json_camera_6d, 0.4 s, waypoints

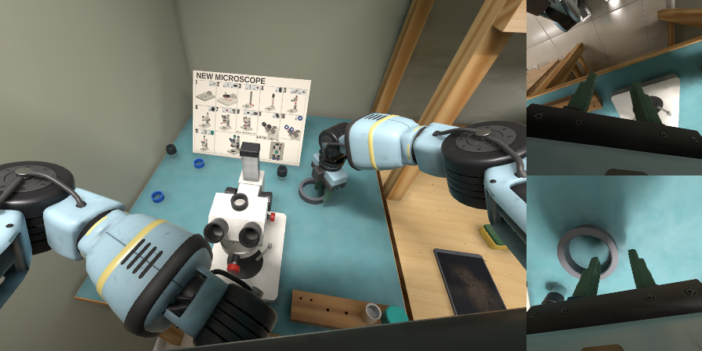R 185 52 763, -1 69 72, 36 68 -64, 42. L -28 293 434, 1 60 80, -75 -53 41, 52. Base. Head -6 47. Camera 647, 0 -68 -73
{"right": {"position": [0.185, 0.052, 0.763], "rotation": [0.934, -0.255, 0.250, 0.357, 0.678, -0.642], "gripper": 0.042}, "left": {"position": [-0.028, 0.293, 0.434], "rotation": [-0.667, 0.596, -0.447, -0.745, -0.530, 0.405], "gripper": 0.052}, "base": [0.000, 0.000, 0.000], "head": [-0.100, 0.820]}

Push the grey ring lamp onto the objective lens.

{"right": {"position": [0.186, 0.079, 0.792], "rotation": [0.934, -0.261, 0.243, 0.357, 0.676, -0.645], "gripper": 0.042}, "left": {"position": [-0.028, 0.293, 0.434], "rotation": [-0.667, 0.596, -0.447, -0.745, -0.530, 0.405], "gripper": 0.052}, "base": [0.000, 0.000, 0.000], "head": [-0.100, 0.820]}
